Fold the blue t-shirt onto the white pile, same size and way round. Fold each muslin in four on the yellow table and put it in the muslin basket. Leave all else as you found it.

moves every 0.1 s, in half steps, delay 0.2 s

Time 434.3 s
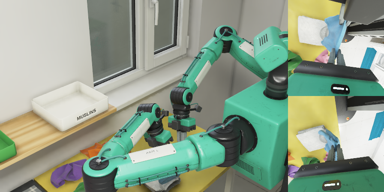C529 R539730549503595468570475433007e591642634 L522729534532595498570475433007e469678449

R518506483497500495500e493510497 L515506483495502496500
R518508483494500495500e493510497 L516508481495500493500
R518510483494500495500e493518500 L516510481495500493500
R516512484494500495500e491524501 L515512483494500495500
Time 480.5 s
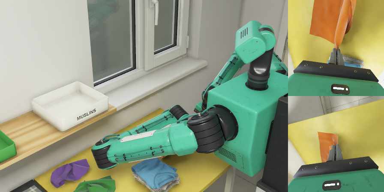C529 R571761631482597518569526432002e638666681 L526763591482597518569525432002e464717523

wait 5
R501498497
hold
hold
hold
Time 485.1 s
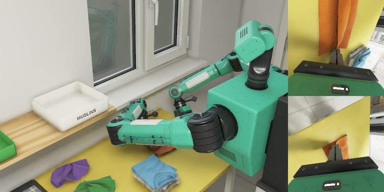C529 R560779650531579447541439433002e623687679 L509778614532579448541439432002e476712553

R508482490507500503500e505480504 L502482492505502504500
R508480487507500503500 L503480491506502505500
R509478484507500503500 L505480489506500505500
R510478483508500504500 L506480488506500505500
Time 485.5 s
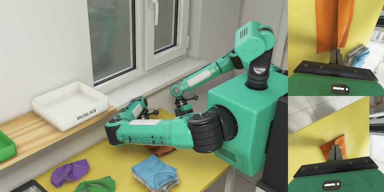C529 R561775648529581450542442430002e625684680 L509775613530581450542442430002e474710551

R512480482509500503500 L508482487506500505500
R512484479509500503500 L510484486508500504500
R515490475508500504500 L509488484508500504500
R517492471505500504500 L511490480506500505500e489490484
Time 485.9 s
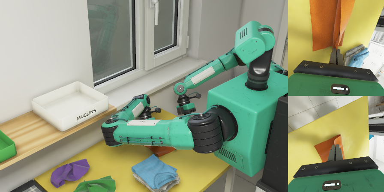C529 R562771645527585455544448427002e628680681 L511771611527585455544447428002e471709548

R519494468504498502500 L516494477505500504500e490492485
R521496466 L512496479
R518498470503500501500 L508498483
R512500482500500500500 L504502492496500498500
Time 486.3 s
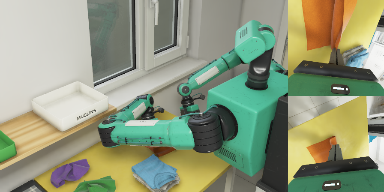C529 R566770639525588459546452425002e631677681 L513769607525588459546452425002e468707544

R504502492495500496500 L501508497492500496500
R500508500491500494500 L498512501491500494500
R498514504491500494500e483518497 L496516505491500494500
R497518507491500494500e481516496 L495518506491500494500
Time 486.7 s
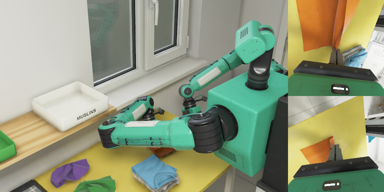C529 R568771635526586457545450426002e632678681 L514771606527585455545448427002e469708543

R494522509491500494500 L495518506492500496500
R494522512491500494500 L494518509493500497500
R492520513494500495500 L492518510495500496500
R494518512495500496500 L492514510496500498500
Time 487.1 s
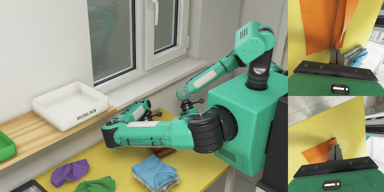C529 R567775637530582451543442430002e629682681 L513775608530581450542441431002e471711547

R494512509496500498500 L493510507497500499500
R496506505 L495506503
hold
hold
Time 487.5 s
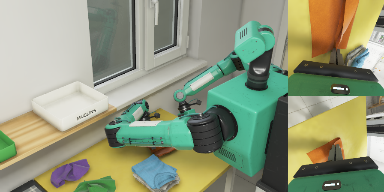C529 R565779640532579447541438433002e626686680 L511778610532579448541439433002e474712550

hold
hold
R500498500 L499498498
R497498502 L496498501 B498499500
R492498503 L491498504 B495498500
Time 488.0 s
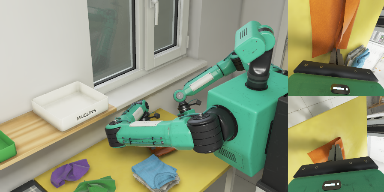C529 R565779640532579447541439433002e626686680 L511778610532579448541439433002e475713550

R489498505 L487498506 B492498500
R487498509 L484496509 B490498500
R481498511 L480498509 B488497500
R477498513 L477498513 B487496500
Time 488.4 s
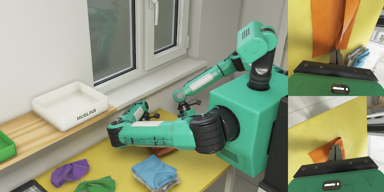C529 R565779641532579447541439433002e627687678 L511778611532579448541439433002e477712550

R477498513 L476498514 B486496500
R479498515e473502492 L477498513 B486496500
R477500513e470502492 L476498511 B486496500
R479498512 L476498511 B487496500
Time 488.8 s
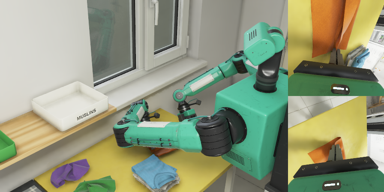C529 R565779641532579447541438433002e628688674 L511778611532579448541439433002e483711549

R481498511 L479500512 B488497500
R482498510 L482498510 B489497500
R486500507 L485498506 B491497500
R491498504 L489498502 B494498500
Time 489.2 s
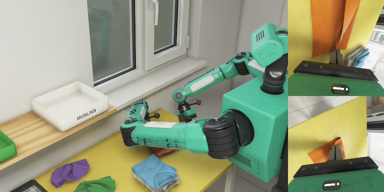C529 R565779640532579447541438433002e628688670 L511778611532579448541439433002e490710549

R495498503 L495498503 B497499500
hold
hold
hold
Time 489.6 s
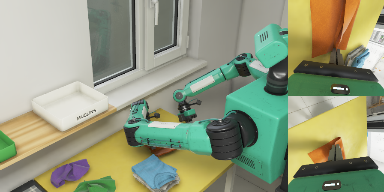C529 R565779641532579447541439433002e629689667 L511778611532579448541439433002e494710549

hold
R501498497500500500520 L501498497500500500520
L501498497
hold
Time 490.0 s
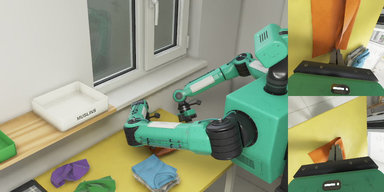C529 R565779641532579447541439433002e629689667 L511778611532579448541439432003e494710549

hold
hold
hold
hold
